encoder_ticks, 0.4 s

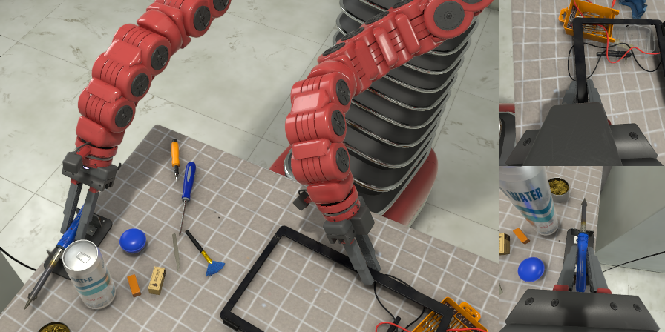R joints 18 22 -11 5 -5 -16 166, 855 -153 51, 64 9 -77, 24 -97 9, 19. L joints 23 9 -27 18 -83 -32 82, 587 301 22, 6 58 -81, 99 9 14, 20. Torso joints 643. Camera 1076 411 929, -48 -37 -80, -61 79 0
2253,2295,1918,2108,1988,1866,3934,19,2314,2151,1741,2254,1101,1689,2986,20,643

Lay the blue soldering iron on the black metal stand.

2250,2294,1921,2104,1989,1872,3934,13,2315,2151,1741,2254,1103,1689,2986,18,643
